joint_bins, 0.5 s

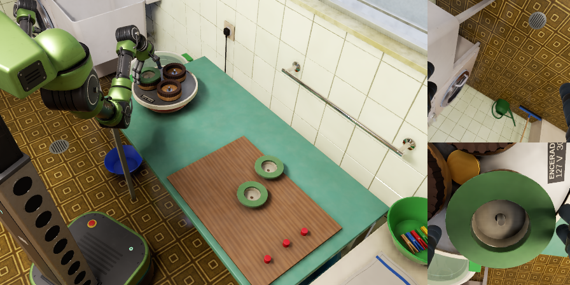R joints -28 31 88 -22 -86 -149, 632 29 965, 0 0 -100, -99 14 0, 123, tips 0 -71 145, 12 69 147, -12 69 147. L joints 41 36 77 -30 -114 -46, 532 686 953, 33 34 -88, -94 6 -33, 126, tips 0 75 145, 12 -74 147, -12 -74 147. Torso joints 614. Base. Camera -372 -949 1981, 58 36 -73, 53 -85 0

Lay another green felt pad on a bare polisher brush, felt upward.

143 121 159 124 104 124 249 128 128 128 128 128 128 128 128 128 128 128 128 128 128 128 255 128 128 128 128 128 128 128 128 128 128 128 128 128
